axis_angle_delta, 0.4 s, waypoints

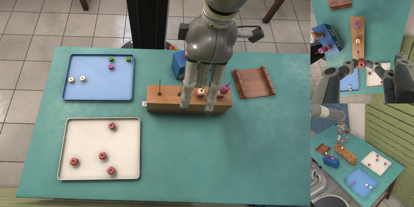R 519 251 1076, 6 0 -100, 99 9 6, 18, tips 0 -23 176, 30 102 174, 0 18 178, -30 94 176. Base. Camera 797 184 1512, -36 -5 -93, -17 98 1

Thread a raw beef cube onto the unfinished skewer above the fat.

position: -1.8 3.9 -1.2; rotation: 0.12 0.08 0.99 4.1; gripper: 0.3; thumb: 0.0 0.6 -0.2; index: 0.0 0.6 -0.4; middle: 0.0 -1.1 -0.4; ring: 0.0 0.0 0.0
base: 0.0 0.0 0.0
